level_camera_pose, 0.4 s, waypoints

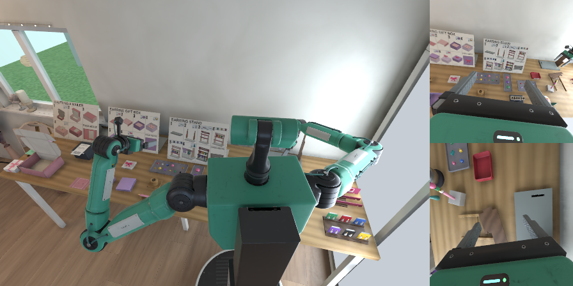R 408 941 999, -35 93 -12, 14 18 97, 96. L -332 608 734, 28 53 80, 95 0 -33, 110. Base. Camera 1096, -1 65 76, 100 2 0
R602735500465593488514518597096 L417652434528553580595500467110 B500500500

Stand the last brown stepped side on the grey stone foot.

R608737487428569491506519598096 L417652434527553580595500467110
